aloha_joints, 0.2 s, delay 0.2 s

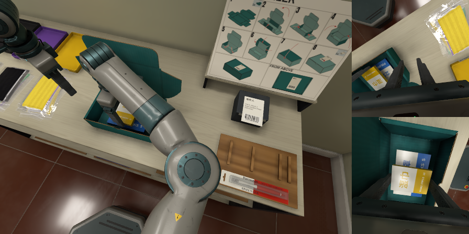R joints 94 11 -86 73 92 -96 -28, 683 -6 63, 0 0 -100, -100 -2 0, 109. L joints 113 31 -104 84 110 -91 30, 667 189 152, 0 0 -100, 37 93 0, 39. Torso joints 539. Base. Camera 446 -273 629, 42 12 -90, 29 -96 0
[1.979, 0.535, -1.814, 1.466, 1.918, -1.581, 0.515, 0.30, 1.645, 0.191, -1.494, 1.279, 1.612, -1.677, -0.495, 0.85, 0.539, 0.000, 0.000, 0.000]

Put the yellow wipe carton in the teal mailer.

[1.980, 0.535, -1.814, 1.466, 1.918, -1.582, 0.515, 0.30, 1.620, 0.196, -1.528, 1.291, 1.598, -1.633, -0.492, 0.83, 0.538, 0.000, 0.000, 0.000]
